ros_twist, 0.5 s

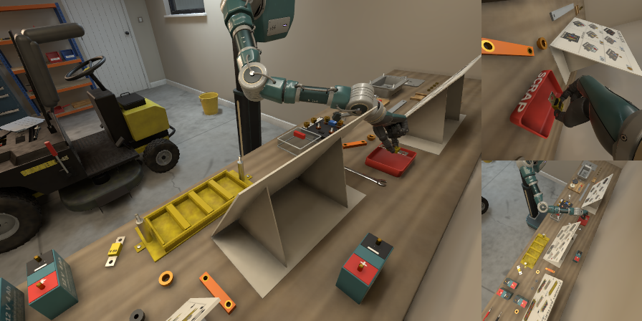R 671 -54 64, 57 0 -82, 0 100 0, 8, tips 14 31 124, 16 63 125, 7 45 62, -10 43 56, -22 42 51. Base. Camera 824 -810 488, -64 50 -58, 66 75 -8

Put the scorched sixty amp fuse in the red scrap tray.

twist: {linear: {x: 0.005, y: 0.006, z: -0.080}, angular: {x: 0.00, y: 0.00, z: 0.00}}
gripper: {position: 0.000}
thumb: {thumb_x: 0.000, thumb_y: 0.000, thumb_z: 0.000}
index: {index_x: 0.000, index_y: 0.000, index_z: 0.000}
middle: {middle_x: 0.000, middle_y: 0.000, middle_z: 0.000}
ring: {ring_x: 0.000, ring_y: 0.000, ring_z: 0.000}
little: {little_x: 0.000, little_y: 0.000, little_z: 0.000}
cmd_vel: {linear: {x: 0.000, y: 0.000}, angular: {z: 0.000}}
